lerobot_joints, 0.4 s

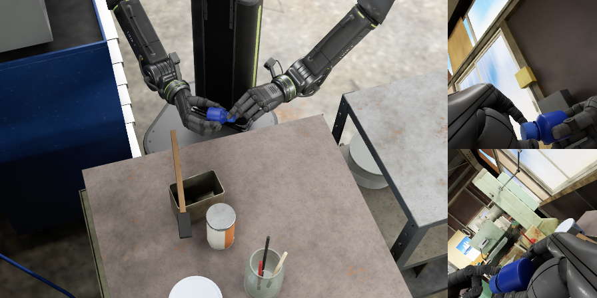R joints 30 -8 -74 44 20 29 101, 441 253 308, -17 98 5, 99 17 -1, 26, tips 13 19 105, 18 61 106, 3 55 105, -10 52 101, -23 52 91. L joints 12 69 -71 96 70 54 1, 432 287 322, 70 -48 -53, -58 5 -81, 9, tips 13 -24 104, 13 -54 105, 5 -37 60, -8 -34 53, -18 -33 48. Torso joints 931. Camera 1146 614 1349, -50 -25 -83, -45 89 1
{"right_j1.pos": 30.3, "right_j2.pos": -8.1, "right_j3.pos": -74.3, "right_j4.pos": 43.6, "right_j5.pos": 20.3, "right_j6.pos": 28.7, "right_j7.pos": 100.8, "right_grip.pos": 32, "right_thumb_x.pos": 12.7, "right_thumb_y.pos": 19.5, "right_thumb_z.pos": 104.9, "right_index_x.pos": 18.0, "right_index_y.pos": 60.9, "right_index_z.pos": 105.9, "right_middle_x.pos": 3.3, "right_middle_y.pos": 55.3, "right_middle_z.pos": 105.5, "right_ring_x.pos": -10.4, "right_ring_y.pos": 51.9, "right_ring_z.pos": 101.5, "right_little_x.pos": -22.9, "right_little_y.pos": 52.0, "right_little_z.pos": 91.3, "left_j1.pos": 12.1, "left_j2.pos": 69.3, "left_j3.pos": -70.7, "left_j4.pos": 96.3, "left_j5.pos": 69.5, "left_j6.pos": 54.3, "left_j7.pos": 0.9, "left_grip.pos": 11, "left_thumb_x.pos": 12.9, "left_thumb_y.pos": -23.7, "left_thumb_z.pos": 104.3, "left_index_x.pos": 12.6, "left_index_y.pos": -54.1, "left_index_z.pos": 105.0, "left_middle_x.pos": 5.2, "left_middle_y.pos": -37.0, "left_middle_z.pos": 59.6, "left_ring_x.pos": -8.1, "left_ring_y.pos": -33.9, "left_ring_z.pos": 53.1, "left_little_x.pos": -17.7, "left_little_y.pos": -33.2, "left_little_z.pos": 48.3, "t1.pos": 930.5}

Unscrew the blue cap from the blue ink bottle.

{"right_j1.pos": 30.3, "right_j2.pos": -8.1, "right_j3.pos": -74.3, "right_j4.pos": 43.6, "right_j5.pos": 20.3, "right_j6.pos": 28.7, "right_j7.pos": 100.8, "right_grip.pos": 13, "right_thumb_x.pos": 15.3, "right_thumb_y.pos": 37.5, "right_thumb_z.pos": 100.6, "right_index_x.pos": 16.9, "right_index_y.pos": 44.1, "right_index_z.pos": 101.0, "right_middle_x.pos": 3.7, "right_middle_y.pos": 54.0, "right_middle_z.pos": 105.0, "right_ring_x.pos": -10.4, "right_ring_y.pos": 52.3, "right_ring_z.pos": 101.4, "right_little_x.pos": -22.8, "right_little_y.pos": 51.9, "right_little_z.pos": 91.2, "left_j1.pos": 12.1, "left_j2.pos": 69.3, "left_j3.pos": -70.7, "left_j4.pos": 96.3, "left_j5.pos": 69.5, "left_j6.pos": 54.4, "left_j7.pos": 0.9, "left_grip.pos": 0, "left_thumb_x.pos": 13.9, "left_thumb_y.pos": -40.7, "left_thumb_z.pos": 99.3, "left_index_x.pos": 15.6, "left_index_y.pos": -37.5, "left_index_z.pos": 99.3, "left_middle_x.pos": 5.2, "left_middle_y.pos": -37.0, "left_middle_z.pos": 55.6, "left_ring_x.pos": -8.0, "left_ring_y.pos": -33.8, "left_ring_z.pos": 50.0, "left_little_x.pos": -17.3, "left_little_y.pos": -33.2, "left_little_z.pos": 45.7, "t1.pos": 930.5}
